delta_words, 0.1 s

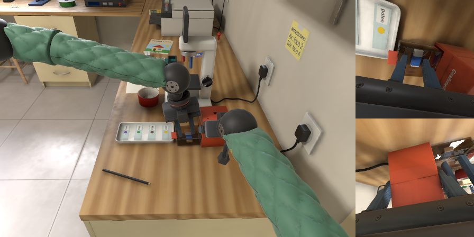R 133 509 567, -7 68 73, -99 0 -10, 90. L 38 540 588, 19 98 2, 98 -19 10, 31. Camera 583, 1 64 77, 100 -2 0

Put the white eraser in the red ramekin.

R right 0 tipaway 0 close 10 L right 4 down 13 tipaway 0 open 1
